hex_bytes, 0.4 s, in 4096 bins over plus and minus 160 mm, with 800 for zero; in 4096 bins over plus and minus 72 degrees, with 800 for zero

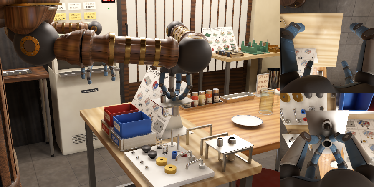R 146 420 1348, 0 100 1, 35 0 94, 26, tips 0 -23 178, 23 0 178, 0 23 178, -23 0 177. L -255 445 1820, 1 100 -1, -93 1 36, 176, tips 0 98 179, 97 0 179, 0 -98 179, -98 0 179. Base. Camera 639, -1 29 96, 100 2 0

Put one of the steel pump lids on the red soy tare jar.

C808377B77FC80F802F10800800800800800800800800800800800800800800800800800800194800800800800800800800800800800800800800800800
